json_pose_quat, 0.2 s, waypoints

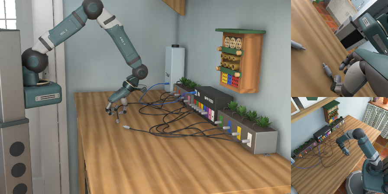R 360 -194 27, 4 11 -99, -92 39 0, 8, tips 17 30 106, 18 63 107, 6 43 74. Base. Camera -629 -1430 479, 67 71 -22, 73 -69 2
{"arm": {"position": [0.360, -0.194, 0.027], "rotation": [0.049, -0.553, 0.831, 0.033], "gripper": 0.008, "thumb": [0.017, 0.030, 0.106], "index": [0.018, 0.063, 0.107], "middle": [0.006, 0.043, 0.074]}, "base": [0.000, 0.000, 0.000]}

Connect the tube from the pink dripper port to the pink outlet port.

{"arm": {"position": [0.355, -0.206, 0.011], "rotation": [0.049, -0.542, 0.838, 0.033], "gripper": 0.010, "thumb": [0.017, 0.029, 0.106], "index": [0.018, 0.064, 0.107], "middle": [0.006, 0.043, 0.075]}}
